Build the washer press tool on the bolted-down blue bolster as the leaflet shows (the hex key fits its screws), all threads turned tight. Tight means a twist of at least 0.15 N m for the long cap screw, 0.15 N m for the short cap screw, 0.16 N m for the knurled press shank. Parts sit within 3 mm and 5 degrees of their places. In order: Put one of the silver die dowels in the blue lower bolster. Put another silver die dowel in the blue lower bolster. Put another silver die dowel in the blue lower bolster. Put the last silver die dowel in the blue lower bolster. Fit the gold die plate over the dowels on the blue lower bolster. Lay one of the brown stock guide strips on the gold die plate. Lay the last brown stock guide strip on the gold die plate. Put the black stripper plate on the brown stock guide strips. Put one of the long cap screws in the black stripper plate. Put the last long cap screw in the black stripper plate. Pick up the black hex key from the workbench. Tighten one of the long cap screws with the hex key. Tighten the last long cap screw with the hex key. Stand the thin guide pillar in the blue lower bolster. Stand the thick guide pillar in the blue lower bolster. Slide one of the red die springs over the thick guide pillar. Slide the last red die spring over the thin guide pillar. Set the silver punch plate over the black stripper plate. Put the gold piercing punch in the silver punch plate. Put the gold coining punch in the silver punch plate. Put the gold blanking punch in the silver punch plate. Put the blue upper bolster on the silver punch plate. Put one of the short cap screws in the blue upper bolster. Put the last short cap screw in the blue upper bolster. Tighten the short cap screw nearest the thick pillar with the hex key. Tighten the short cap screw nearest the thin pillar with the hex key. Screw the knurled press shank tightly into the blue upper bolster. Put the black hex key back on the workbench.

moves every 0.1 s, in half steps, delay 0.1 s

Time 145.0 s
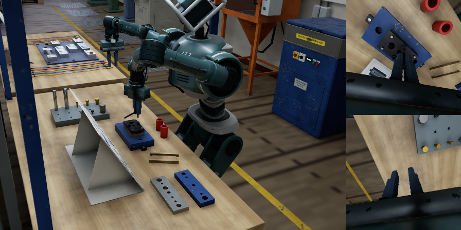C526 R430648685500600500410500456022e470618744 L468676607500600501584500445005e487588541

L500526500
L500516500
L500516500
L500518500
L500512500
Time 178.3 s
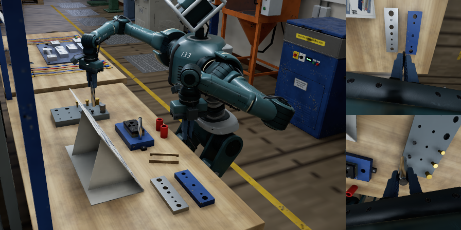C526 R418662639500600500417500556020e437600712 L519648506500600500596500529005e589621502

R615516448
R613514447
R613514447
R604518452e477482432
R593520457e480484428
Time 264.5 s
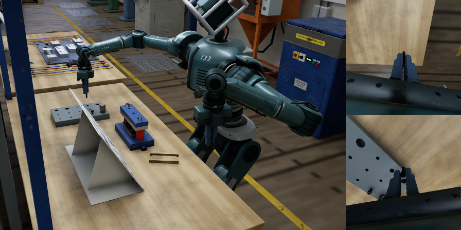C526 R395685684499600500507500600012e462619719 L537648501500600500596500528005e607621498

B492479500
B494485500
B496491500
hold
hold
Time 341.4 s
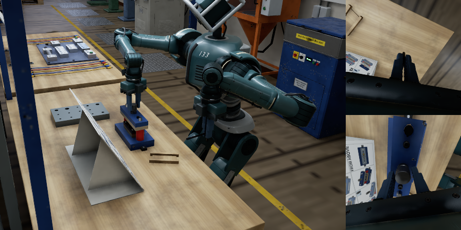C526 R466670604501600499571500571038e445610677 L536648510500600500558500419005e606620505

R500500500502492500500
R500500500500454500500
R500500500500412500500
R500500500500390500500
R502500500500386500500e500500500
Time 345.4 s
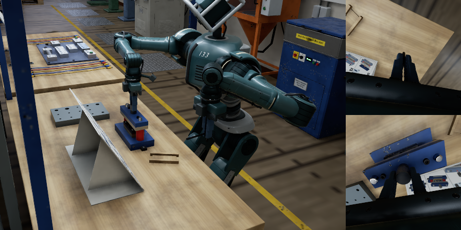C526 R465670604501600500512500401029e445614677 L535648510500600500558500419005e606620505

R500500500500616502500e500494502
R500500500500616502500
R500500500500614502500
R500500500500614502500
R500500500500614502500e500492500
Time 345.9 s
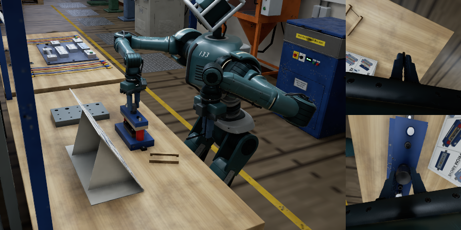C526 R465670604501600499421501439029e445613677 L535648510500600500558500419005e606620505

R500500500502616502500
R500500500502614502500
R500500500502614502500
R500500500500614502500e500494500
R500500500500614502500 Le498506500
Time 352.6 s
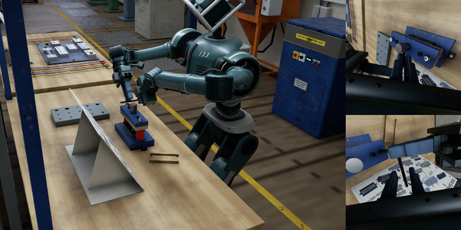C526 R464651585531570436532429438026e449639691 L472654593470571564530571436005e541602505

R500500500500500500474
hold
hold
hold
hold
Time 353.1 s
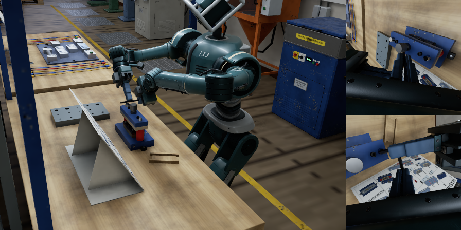C526 R464651585531570436532429438000e449639691 L472654593470571564530570436005e541602505

hold
hold
hold
R500500500500500500526
hold
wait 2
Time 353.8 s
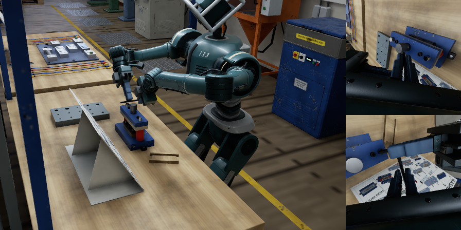C526 R464651585531570436532429438018e449639691 L472654593470571564530571436005e541602505

hold
hold
R497492508
R491478519
R486468528
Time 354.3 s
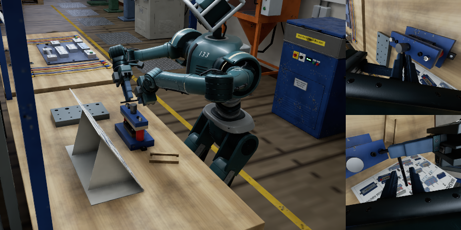C526 R463649587530570436532429438026e449638692 L472654593470571564530571436005e541602505

R486468530
R489476523
R496488512
hold
R500500500
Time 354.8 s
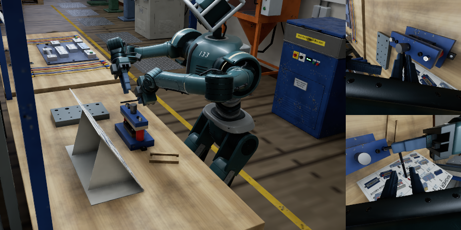C526 R461644592531570436532429438026e449636696 L472654593470571564530571436005e541602505

hold
R501506494
R502516482
R504526472502500500500
R506532469
R508530471
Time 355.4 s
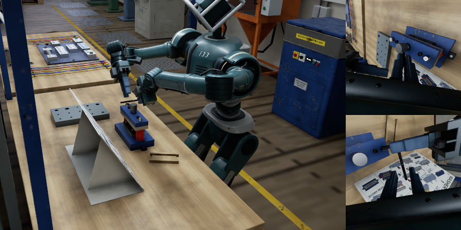C526 R461649587531571436532429437026e449637691 L472654593470571564530570436005e541602505

R507526475
R506518485
R505508493
R502502498
hold
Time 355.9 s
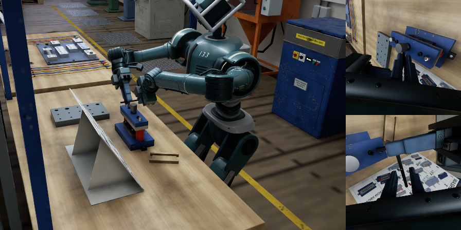C526 R463653583531571436532429437026e449639689 L472654593470571564530571436005e541602505

R500500500500498502474
hold
R500500500500500500500
hold
hold
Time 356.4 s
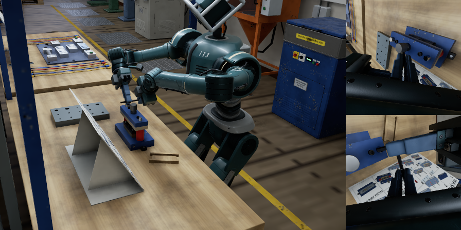C526 R463653583530571436533429437006e449639689 L472654593470571564530570436005e541602505

hold
hold
hold
L500500502500500500520
hold
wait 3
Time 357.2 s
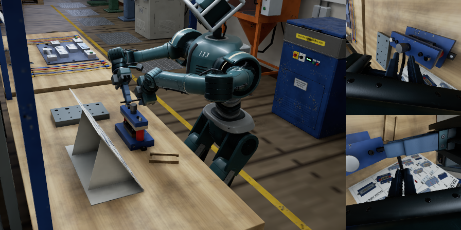C526 R463653583530571436533429437006e449639689 L472654594470571564530570436025e541602505

hold
L503492492
L511478479
L514466470
L516466468
R501490506502502500500 L519476466498500498500
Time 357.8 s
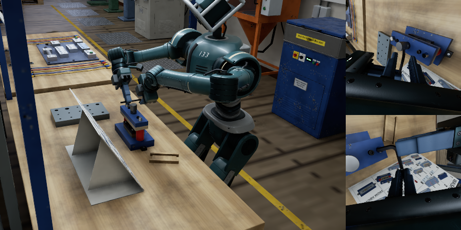C526 R463653583531571436533429437006e449639689 L474649589469571564530571436025e547601503

R508474515504504499500 L528490459493498495500
R523466541513512494500 L544498443487498490500
R543472574524522489500 L565502422480496485500
R555480602532530488500 L577504403476496485500e590498488
R560486615536534487500 L584506396474494482500e596502492
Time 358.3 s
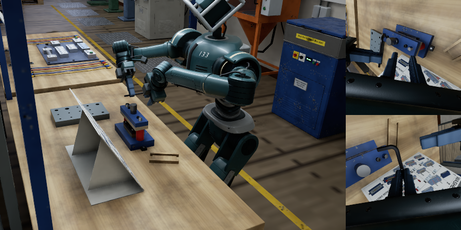C526 R469647594527577442521436426006e449633697 L486647574474580555537560429025e564601499

R557486622538538487500e516450575 L587504392472494482500e595512498
R550486628538542489500 L587504392472494482500e589522502
R539486632538546489500 L587504390470494482500e584528505
R524486636539548491500 L587504390470494480500e578532508
R498484635539548493500 L585502388470494482500e569536513
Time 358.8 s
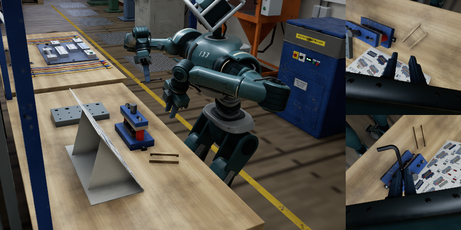C526 R481643627517590461484464408006e456620719 L508648545484593532548536420025e588608499

R471484631537550497500 L585502388470494482500e567538515
R447488626534550498500 L585502390470492484500
R428494618532546500500 L582500396472492484500
R419512608528544502500 L568500412476494487500
R418536600526542505500 L551502434481496489500
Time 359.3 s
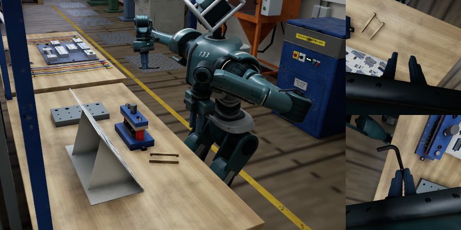C526 R470640659507599485445491417006e473616738 L530648517496600507557508418025e604618504

R430566590523536507500 L531500460487498492500
R444594571517528506500 L513500481
R460614547511520506500 L501500494
R476626527508512503500
R488630513
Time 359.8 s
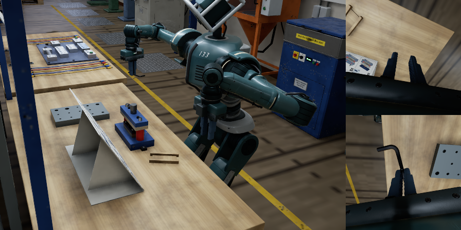C526 R455662678501600499425500434006e486616746 L535648510500600500558500419025e606619505

R495634505
R498632502500500502500
R498626500
R498604500
R500576500
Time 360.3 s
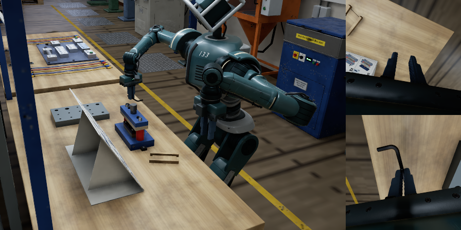C526 R454696679500600500424501435006e482621745 L535648510500600500558500419025e606619505

R500550500
R500534500
R500520500
hold
hold
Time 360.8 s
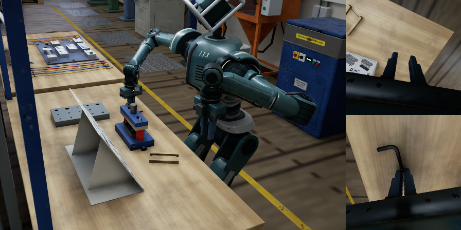C526 R454706679500600500424500435006e481623743 L536648510500600500558500419025e606619505

hold
R500504500500500500516
hold
hold
hold
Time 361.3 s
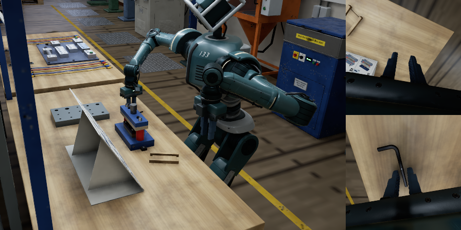C526 R454706679500600500424500435021e481623744 L536648510500600500558500419025e606619505

R500492502
R500472502
R497440506500500500540
R496410514500500500540
R493392521500500500540
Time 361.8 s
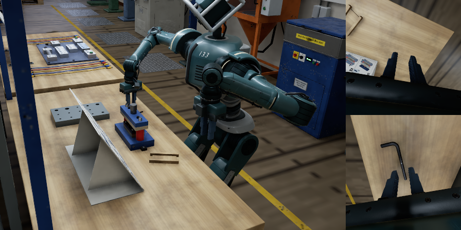C526 R454694680500600500424499435032e485619746 L535648510500600500558500419025e606619505

R493384525500500498538
R492380527e534480519
R492382529
R492384529
R492390527
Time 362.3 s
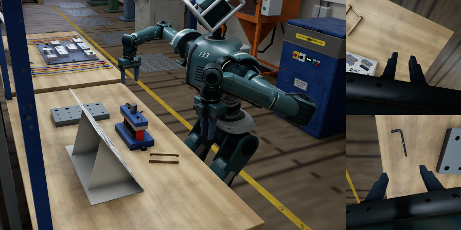C526 R451663687500600500424500435070e493613750 L535648510500600500558500419025e606619505

R493406523
R494430517
R497460510
R499484504
hold
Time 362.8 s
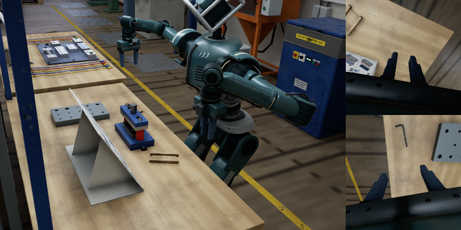C526 R450648691500600500424500435070e493613750 L535648510500600500558500419025e606619505

hold
hold
hold
hold
hold
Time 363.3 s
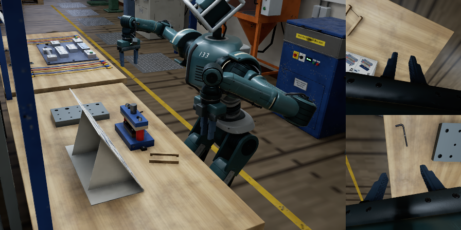C526 R450648691500600500424500435070e493613750 L535648510500600500558500419025e606619505

hold
hold
hold
hold
hold
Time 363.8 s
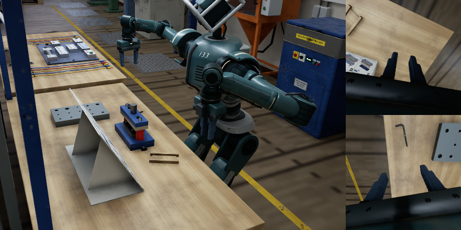C526 R450648691500600500424500435070e493613750 L535648510500600500558500419025e606619505

done
